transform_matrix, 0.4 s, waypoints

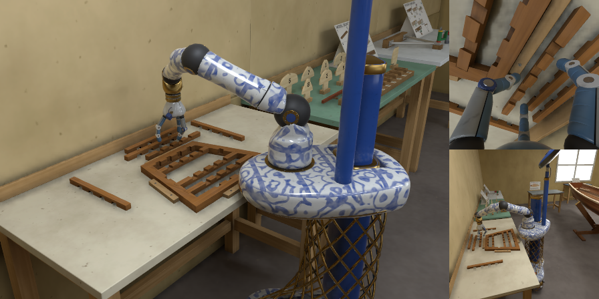R 404 -422 63, -1 1 -100, 70 -71 -1, 84, tips 0 -16 147, 58 33 146, -59 34 146. Base. Camera 472 1311 791, -14 -90 -42, -99 16 -1
matrix: 0.710 0.704 -0.006 0.404 0.704 -0.710 0.008 -0.422 0.001 -0.010 -1.000 0.063; gripper: 0.084; thumb: 0.000 -0.016 0.147; index: 0.058 0.033 0.146; middle: -0.059 0.034 0.146
base: 0.000 0.000 0.000

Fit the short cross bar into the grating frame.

matrix: 0.706 0.708 0.007 0.416 0.708 -0.706 0.002 -0.445 0.006 0.004 -1.000 0.056; index: 0.059 0.034 0.147; middle: -0.058 0.034 0.146
